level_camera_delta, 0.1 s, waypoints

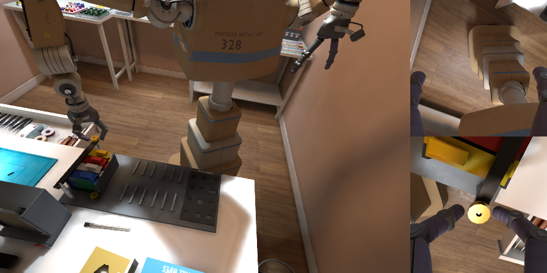R -366 569 491, 0 100 1, -98 0 -18, 34, tips 0 -25 146, 0 25 146. L 381 251 588, 0 100 0, -93 0 -38, 126, tips 0 75 146, 0 -74 147. Base. Camera 689, 8 72 69, 99 -11 0

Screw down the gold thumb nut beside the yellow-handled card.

R500500501500501500498t500502500i500498500 L500500500500500500500 B501500500
